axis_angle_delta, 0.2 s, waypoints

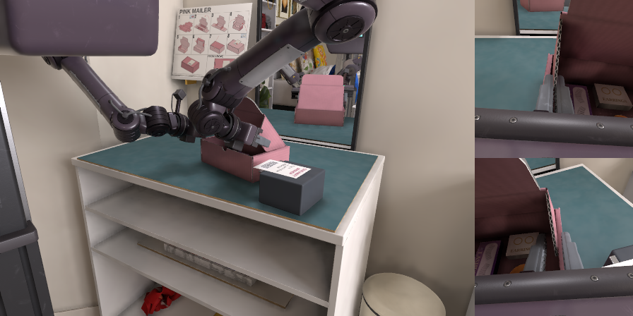R 501 31 112, 90 -1 -44, -2 -100 -2, 20. L 500 237 105, 96 1 -28, 2 -100 3, 2. Base. Camera -113 -519 343, 65 69 -32, 73 -69 1

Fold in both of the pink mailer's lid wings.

right position: 0.0 0.0 0.1; rotation: 0.78 0.55 -0.31 0.2; gripper: 2.3
left position: 0.1 0.0 0.1; rotation: -0.04 -0.14 0.99 0.4; gripper: 0.0
base: 0.0 0.0 0.0
